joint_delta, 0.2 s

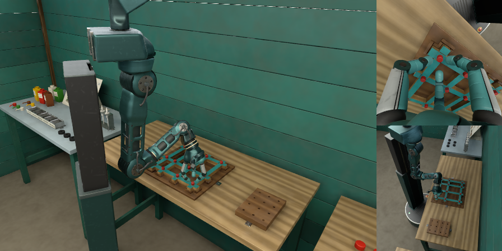R joints -16 -14 132 -39 -101 -121, 311 -5 72, 1 0 -100, -54 84 0, 31, tips 0 -24 152, 21 12 152, -20 11 152. Torso joints 775. Base. Camera -144 -969 836, 36 83 -43, 92 -39 2

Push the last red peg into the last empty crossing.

R499525546485440455532t500482500i517510500m483510500 B500500500
